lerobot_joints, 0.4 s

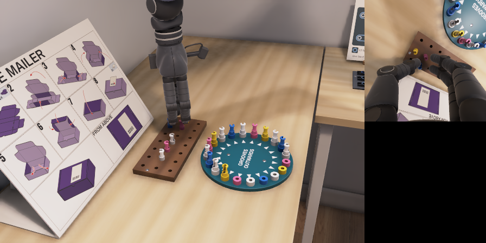R joints 132 28 -128 94 -72 38 30, 799 -199 60, -6 3 -100, -48 88 5, 21, tips 0 -23 176, 15 21 178, -15 21 178. Torso joints 312. Base. Camera 477 541 538, 33 -78 -53, -93 -36 -5
{"j1.pos": 131.7, "j2.pos": 27.8, "j3.pos": -127.8, "j4.pos": 93.9, "j5.pos": -72.4, "j6.pos": 38.4, "j7.pos": 30.5, "grip.pos": 14, "thumb_x.pos": 0.0, "thumb_y.pos": -22.6, "thumb_z.pos": 176.3, "index_x.pos": 15.2, "index_y.pos": 20.8, "index_z.pos": 178.4, "middle_x.pos": -15.2, "middle_y.pos": 20.6, "middle_z.pos": 177.9, "t1.pos": 312.1, "forward.pos": 0.0, "left.pos": 0.0, "turn_left.pos": 0.0}

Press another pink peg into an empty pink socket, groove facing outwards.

{"j1.pos": 130.4, "j2.pos": 28.3, "j3.pos": -127.5, "j4.pos": 94.7, "j5.pos": -71.6, "j6.pos": 36.9, "j7.pos": 31.4, "grip.pos": 4, "thumb_x.pos": 0.0, "thumb_y.pos": -15.5, "thumb_z.pos": 176.3, "index_x.pos": 15.2, "index_y.pos": 11.9, "index_z.pos": 177.8, "middle_x.pos": -15.2, "middle_y.pos": 12.0, "middle_z.pos": 177.9, "t1.pos": 312.1, "forward.pos": -0.1, "left.pos": 0.0, "turn_left.pos": 0.0}
